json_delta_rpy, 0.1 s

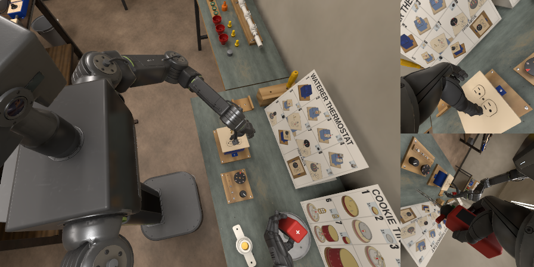R 494 -229 291, 79 56 -26, -58 82 0, 36, tips 19 10 104, 17 59 106, 2 57 106, -10 55 102, -24 83 88. L 481 123 123, -23 4 -97, -97 1 23, 72, tips 13 3 104, 18 -82 105, 3 -82 105, -11 -82 102, -23 -80 89. Base. Camera 286 -184 953, 3 40 -92, 98 -20 -6

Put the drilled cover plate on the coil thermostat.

{"right": {"grip": 0.26}, "left": {"position": {"x": 0.1, "y": -0.4, "z": 2.1}}}
